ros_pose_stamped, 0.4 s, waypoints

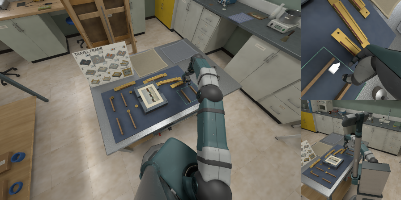R 593 361 67, -21 -57 -80, 27 75 -60, 16, tips 15 25 124, 16 69 125, 7 43 74. Base. Head 44 61. Camera -13 218 764, 35 34 -87, 69 -72 0
pose: {position: {x: 0.5934, y: 0.3615, z: 0.0671}, orientation: {x: -0.163, y: -0.934, z: 0.314, w: 0.056}}
gripper: {position: 0.0158}
thumb: {thumb_x: 0.0148, thumb_y: 0.0252, thumb_z: 0.1242}
index: {index_x: 0.0155, index_y: 0.0686, index_z: 0.1254}
middle: {middle_x: 0.0066, middle_y: 0.0434, middle_z: 0.0737}
base: {forward: 0.0000, left: 0.0000, turn_left: 0.000}
head: {pan: 0.767, tilt: 1.065}

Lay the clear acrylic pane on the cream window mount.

pose: {position: {x: 0.5890, y: 0.3548, z: 0.0415}, orientation: {x: -0.162, y: -0.934, z: 0.313, w: 0.055}}
thumb: {thumb_x: 0.0153, thumb_y: 0.0257, thumb_z: 0.1243}
index: {index_x: 0.0155, index_y: 0.0683, index_z: 0.1253}
middle: {middle_x: 0.0063, middle_y: 0.0438, middle_z: 0.0734}
